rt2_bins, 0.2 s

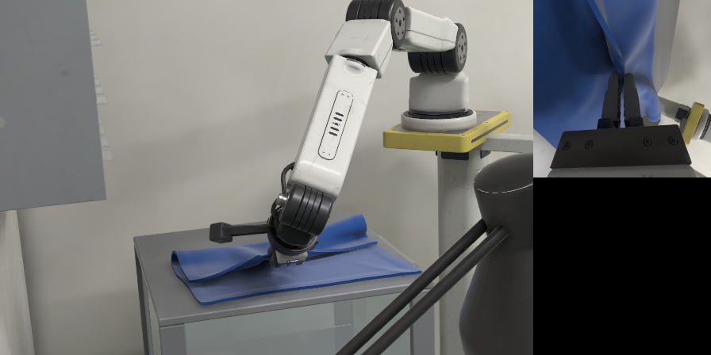R 587 -67 911, -55 -61 -57, -40 -41 82, 4. Camera 1634 594 1327, -82 -52 -23, -53 85 -6

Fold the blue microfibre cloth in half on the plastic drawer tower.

0 150 151 127 134 124 128 240
